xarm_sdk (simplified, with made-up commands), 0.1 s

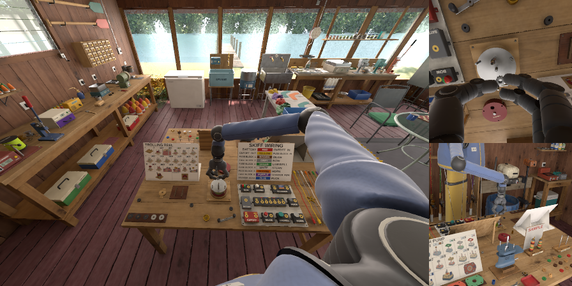R 692 -280 136, 1 0 -100, 57 82 0, 5, tips 0 -16 159, 15 14 161, -15 9 159. Base. Camera 137 -39 937, 72 -28 -63, -37 -93 0
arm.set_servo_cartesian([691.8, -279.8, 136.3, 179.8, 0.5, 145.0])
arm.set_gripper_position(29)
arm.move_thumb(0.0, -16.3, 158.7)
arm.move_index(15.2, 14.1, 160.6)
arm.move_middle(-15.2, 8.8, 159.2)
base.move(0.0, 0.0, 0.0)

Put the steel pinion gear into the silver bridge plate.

arm.set_servo_cartesian([691.0, -279.9, 123.6, 179.9, 0.0, 145.0])
arm.set_gripper_position(0)
arm.move_thumb(0.0, -13.6, 157.6)
arm.move_index(15.2, 9.2, 158.5)
arm.move_middle(-15.2, 9.6, 159.0)
